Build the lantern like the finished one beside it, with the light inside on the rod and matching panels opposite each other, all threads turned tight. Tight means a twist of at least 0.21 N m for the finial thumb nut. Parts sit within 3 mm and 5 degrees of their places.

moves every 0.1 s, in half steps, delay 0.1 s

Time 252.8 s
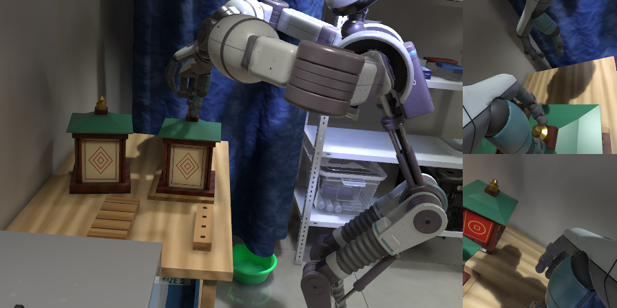C521 R471588628500600501400500498052t521522653i530594655m506594654e546527734 L482589570498600501559502419004t510460654i534424655m509445588e544535444

Lt501484498i501514497
Lt497496500i503502500
Lt496499500i504499500
Lt496501500i504497500
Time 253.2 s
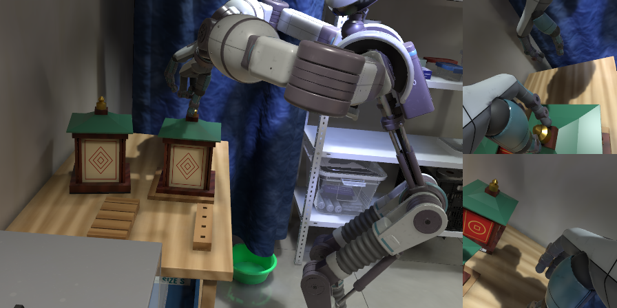C521 R471588628500600501400500498052t521522653i530594655m506594654e546527734 L482589570498600501559502419000t504456654i540428655m509445588e544535444

Lt500504500i500495500
L500502500t507508500i493492500
Lt514509500i486491500
Lt516508500i485493500
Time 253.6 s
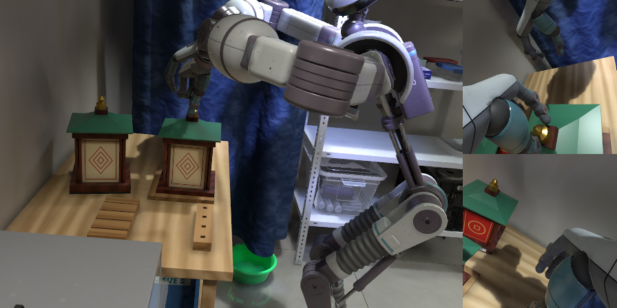C521 R471588628500600501400500498052t521522653i530594655m506594654e546527734 L482589570498600501559502419010t510463654i534419655m509445588e544535444

Lt512502499i490499499
Lt506495499i496506499
Lt503488498i500512498
Lt502487498i501513498
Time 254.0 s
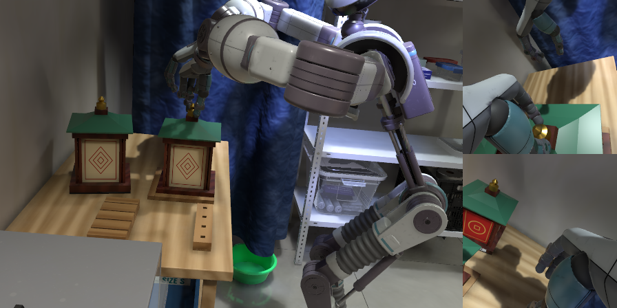C521 R471588628500600501400500498052t521522653i530594655m506594654e546527734 L482589570498600501559502419011t521464653i524420655m509445588e544535444

Lt498488497
Lt497488497i503512497
Lt496487497i504512497
Lt496486497i505513496
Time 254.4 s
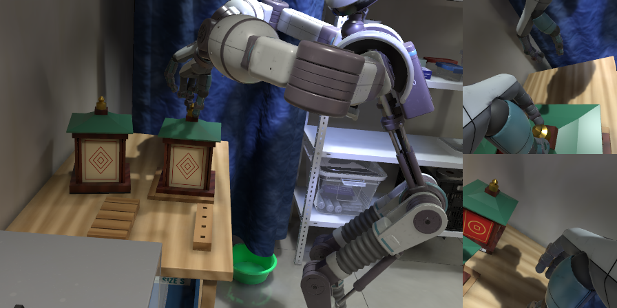C521 R471588628500600501400500498052t521522653i530594655m506594654e546527734 L482589570498600501559502419009t517463653i526421655m509445588e544535444

Lt496485498i505513497
Lt497484498i505514497
Lt498484498i504514497
Lt500484498i502514497
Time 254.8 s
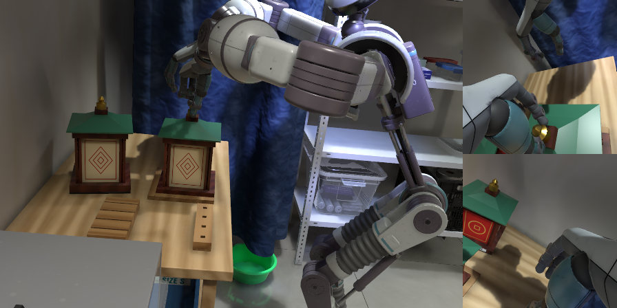C521 R471588628500600501400500498052t521522653i530594655m506594654e546527734 L482589570498600501559502419003t509459654i535425655m509445588e544535444

Lt502485498i499513497
Lt496498500i503500500
Lt495501500i505498500
Lt497502500i503496500
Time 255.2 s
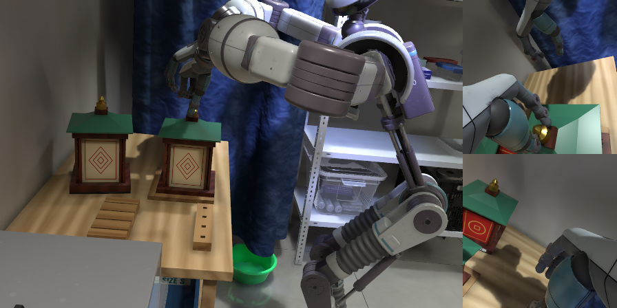C521 R471588628500600501400500498052t521522653i530594655m506594654e546527734 L482589570498600501559502419000t503457654i540427655m509445588e544535444

Lt504506500i497493500
Lt512508500i489491500
Lt516509499i484492499
Lt513505499i487496500
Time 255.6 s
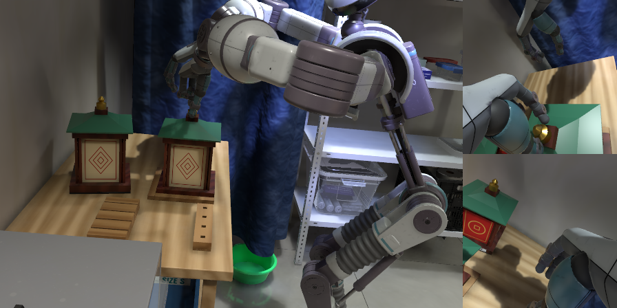C521 R471588628500600501400500498052t521522653i530594655m506594654e546527734 L482589570498600501559502419012t513464654i530418655m509445588e544535444

Lt508498499i493503499
Lt504490498i499510498
Lt502487498i501513498
Lt499488498i502512498
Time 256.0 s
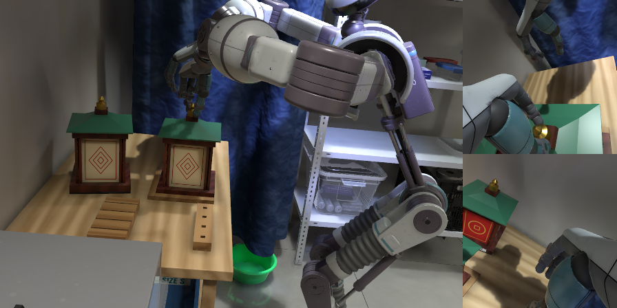C521 R471588628500600501400500498052t521522653i530594655m506594654e546527734 L482589570498600501559502419010t521463653i524420655m509445588e544535444

Lt498488498
Lt497488497i504512497
Lt497487497i505512497
Lt497486498i506513497
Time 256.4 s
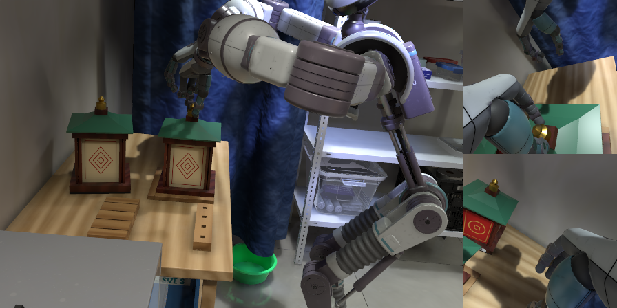C521 R471588628500600501400500498052t521522653i530594655m506594654e546527734 L482589570498600501559502419009t516462653i527421655m509445588e544535444

Lt497485498i505514497
Lt498484498i504514497
Lt500484498i502514497
Lt501484498i500513496
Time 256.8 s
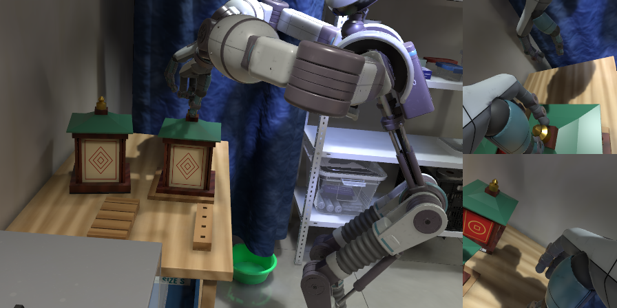C521 R471588628500600501400500498052t521522653i530594655m506594654e546527734 L482589570498600501559502419000t507457654i537427655m509445588e544535444

Lt497497500i503502500
Lt495500500i504498500
Lt496502500
Lt501505500i499494500
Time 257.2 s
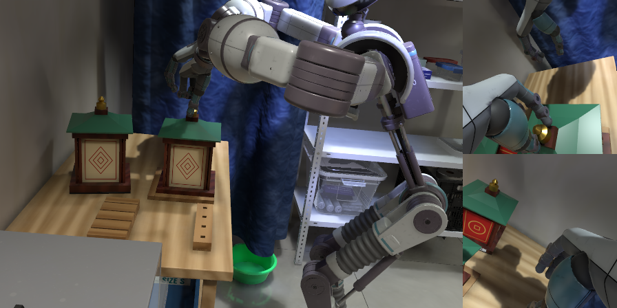C521 R471588628500600501400500498052t521522653i530594655m506594654e546527734 L482589570498600501559502419002t502458654i541426655m509445587e544535444

Lt509508500i492491500
Lt515509500i486491500
Lt515507500i485494500
Lt510501499i490501499
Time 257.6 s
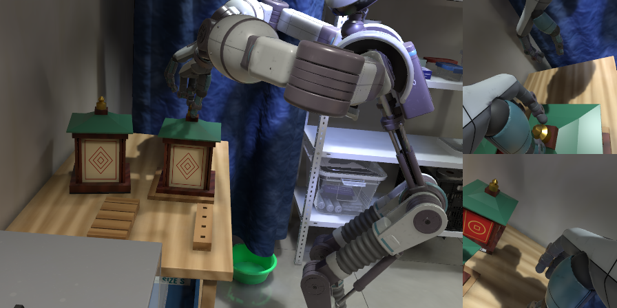C521 R471588628500600501400500498052t521522653i530594655m506594654e546527734 L482589570498600501559502419014t516466654i528417655m509445588e544535444

Lt505493498i496508498
Lt503487498i501513498
Lt500487498i502513498
Lt499488498
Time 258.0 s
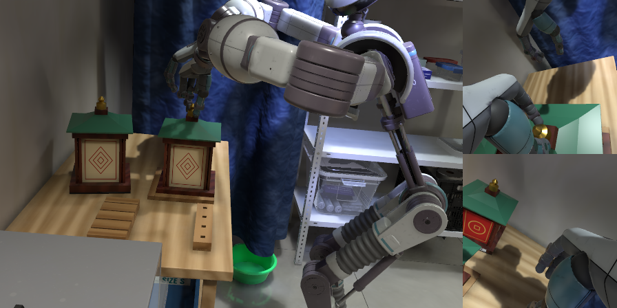C521 R471588628500600501400500498052t521522653i530594655m506594654e546527734 L482589570498600501559502419010t521463654i524421655m509445588e544535444

Lt497488497i503512497
Lt497487497i505512497
Lt497486497i506513496
Lt497485498i506513497
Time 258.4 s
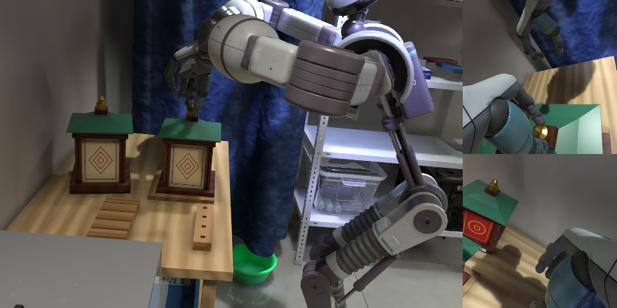C521 R471588628500600501400500498052t521522653i530594655m506594654e546527734 L482589570498600501559502419008t515462653i529422655m509445588e544535444

Lt497484498i504514497
Lt498484498i503514497
Lt500484498i501514497
Lt495495499i503504499
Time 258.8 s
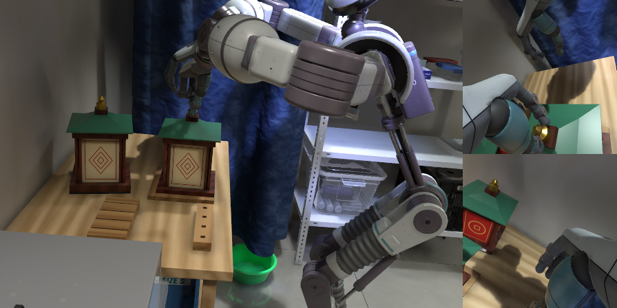C521 R471588628500600501400500498052t521522653i530594655m506594654e546527734 L482589570498600501559502420001t508458654i537427655m509445588e544535444

Lt494498499i503500499
Lt494500499i504498499
Lt498502500i501497500
Lt505507500i495493500
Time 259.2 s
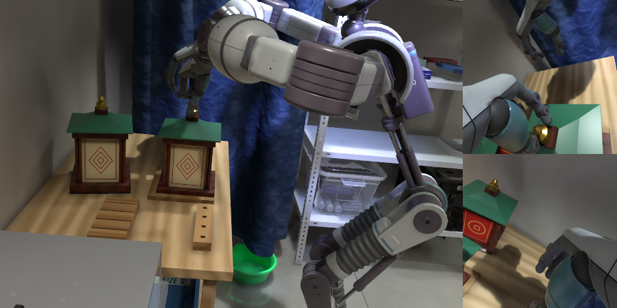C521 R471588628500600501400500498052t521522653i530594655m506594654e546527734 L482589570498600501559502419002t502457653i541425655m509445588e544535444

Lt513509500i488491500
Lt517509500i485492500
Lt513504499i489497500
Lt507496499i494505499
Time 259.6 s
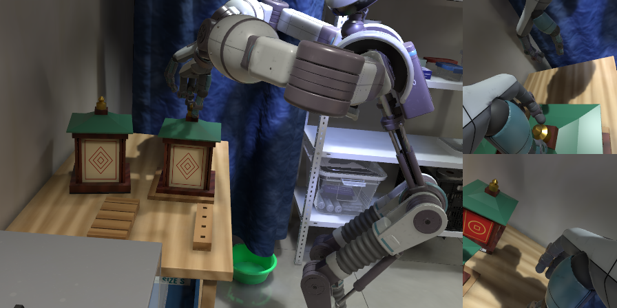C521 R471588628500600501400500498052t521522653i530594655m506594654e546527734 L482589570498600501559502419015t519466653i526416655m509445588e544535444

Lt503489498i499512498
Lt502487498i501513498
Lt499488498i502512498
Lt498488498i503512498
Lt497487497i504512497
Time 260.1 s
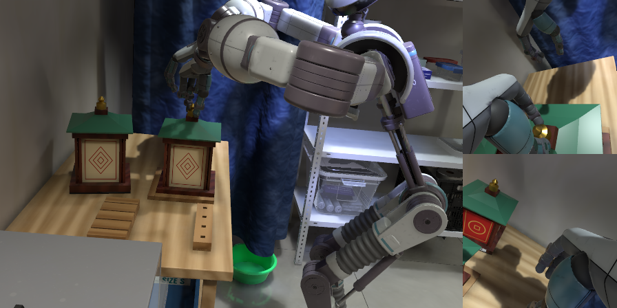C521 R471588628500600501400500498052t521522653i530594655m506594654e546527734 L482589570498600501559502419010t520463653i524421655m509445588e544535444

Lt496486497i505513496
Lt494485497i505513496
Lt494484498i505514497
Lt495483498i504515497
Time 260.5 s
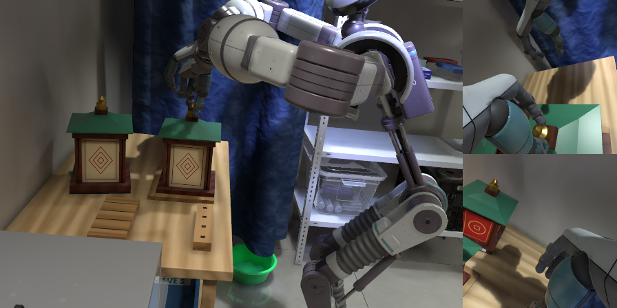C521 R471588628500600501400500498052t521522653i530594655m506594654e546527734 L482589570498600501559502420007t515462654i531422655m509445588e544535444

Lt497483498i502515497
Li500514496
Lt500489498i500508497
L496502501t496494498i502502499
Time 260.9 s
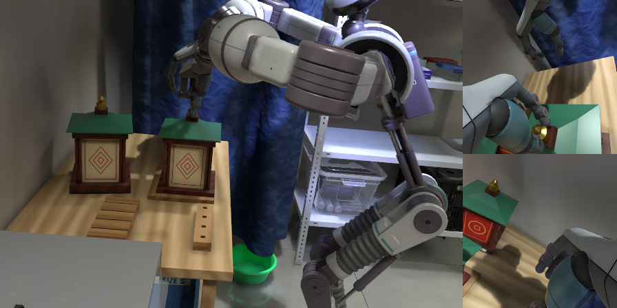C521 R471588628500600501400500498052t521522653i530594655m506594654e546527734 L483589570498600501560502420001t509458655i538428655m509445588e544535444

Lt492498498i504498500
Lt494500498i503496500
Lt502506499i497492500
Lt511510500i489490500
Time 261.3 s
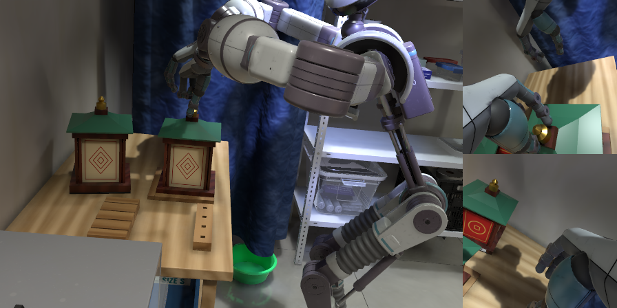C521 R471588628500600501400500498052t521522653i530594655m506594654e546527734 L482589570498600501559502419001t502457653i541425655m509445588e544535444

Lt516509500i484492500
Lt499499500i501501500
Lt501500500i499500500m500500502
Lt507503500i495498500m500500505
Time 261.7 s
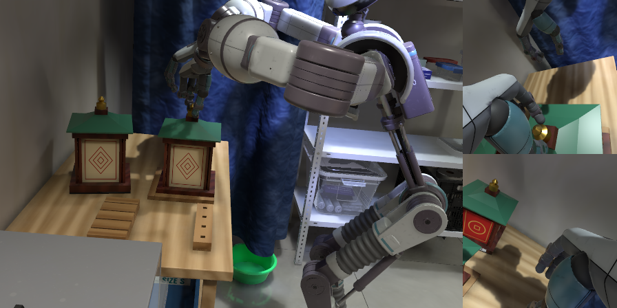C521 R471588628500600501400500498052t521522653i530594655m506594654e546527734 L482589570498600501559502419012t512464653i533418655m509445588e544535444

Li491497500
Lm500500503
Li497500500
hold
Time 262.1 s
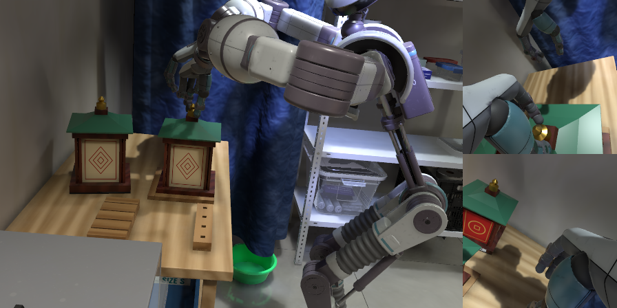C521 R471588628500600501400500498052t521522653i530594655m506594654e546527734 L482589570498600501559502419017t521468653i523416655m509445593e544535444

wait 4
Lt500503501i500496501m500500502
Lt500514502i501484502m499498518
Lt500524502i504471502m498477546
Lt500536499i508465499m499441556
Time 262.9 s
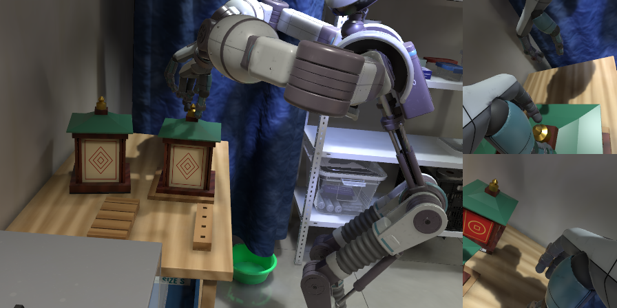C521 R471588628500600501400500498052t521522653i530594655m506594654e546527734 L482589570498600501559502419040t521481655i524399657m507442616e544535444

Lt501529498m501431539
Li507484497m502448514
Lt500510498m502477501
Lm501492499
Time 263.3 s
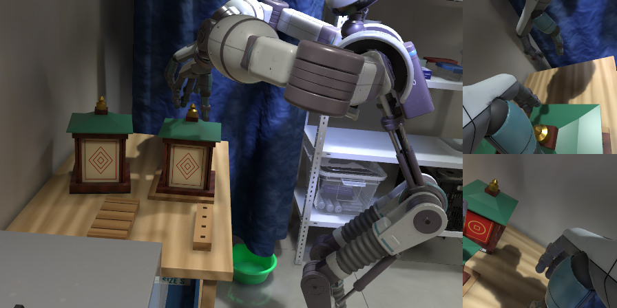C521 R471588628500600501400500498052t521522653i530594655m506594654e546527734 L482589570498600501559502419118t522510653i533372654m509372655e544535444

hold
hold
hold
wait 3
L502498500502500502500
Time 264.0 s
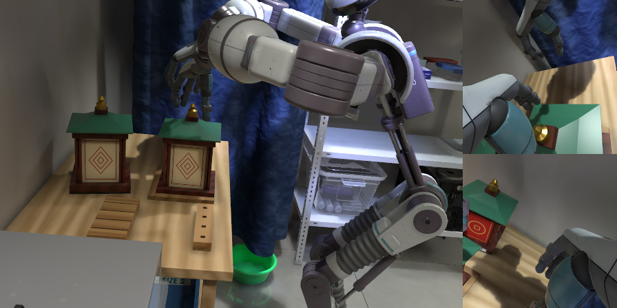C521 R471588628500600501400500498052t521522653i530594655m506594654e546527734 L482589570498600501559502419119t521514652i534370653m509370654e544535444

L502498500505500503500t500493501i500506501m500502500
Lt500490501i500509501m500505500
Lt500491501i500508501m500505500
L500500500t500493500i500506500m500506500
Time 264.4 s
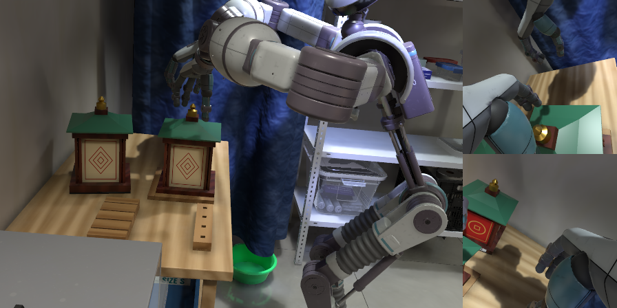C521 R471588628500600501400500498052t521522653i530594655m506594654e546527734 L482589570497600503559504420108t522505653i534379655m509374654e545538443

Lt500494500i500505500m500505500
Lt500494500i500505500m500505500
Lt500493500i500505500m500506500
Lt500493500i500505500m500505500
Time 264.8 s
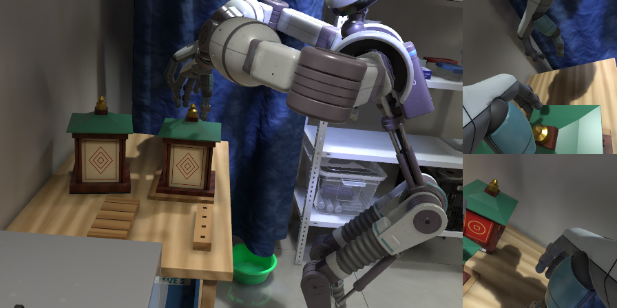C521 R471588628500600501400500498052t521522653i530594655m506594654e546527734 L482589570497600503559504419094t522497653i534385655m509380654e545538443

Lt500494500i500505500m500505500
Lt500495500i500505500m500505500
Lt500495500i500505500m500505500
Lt500495500i500505500m500505500
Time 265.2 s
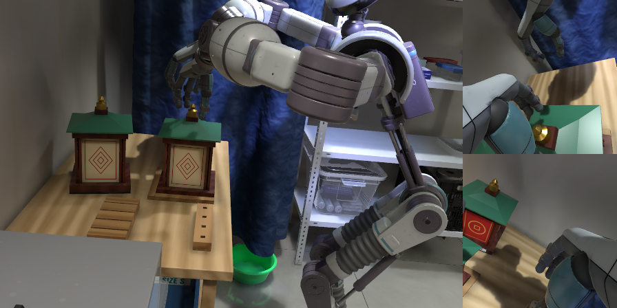C521 R471588628500600501400500498052t521522653i530594655m506594654e546527734 L482589570497600503559504419080t522490653i534392655m509387654e545538443

Lt500495500i500505500m500505500
Lt500496500i500505500m500505500
Lt500496500i500505500m500505500
Lt500496500i500505500m500505500
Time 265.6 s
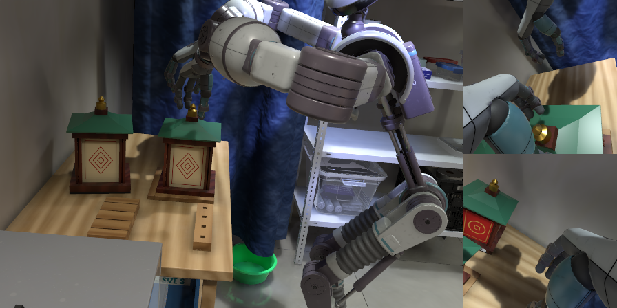C521 R471588628500600501400500498052t521522653i530594655m506594654e546527734 L482589570497600503559504419069t522485653i534398655m509393654e545538443

Li500505500m500505500
Lt500497500i500505500m500505500
Lt500497500i500505500m500505500
Lt500497500i500505500m500505500
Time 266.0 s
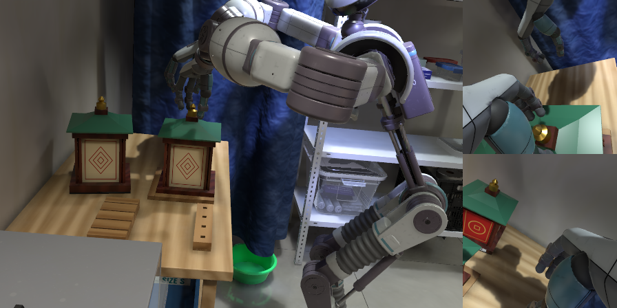C521 R471588628500600501400500498052t521522653i530594655m506594654e546527734 L482589570497600503559504419059t522481653i533404655m509399654e545538443

Lt500497500i500505500m500505500
Lt500497500i500505500m500505500
Lt500497500i500505500m500505500
Lt500497500i500505500m500505500
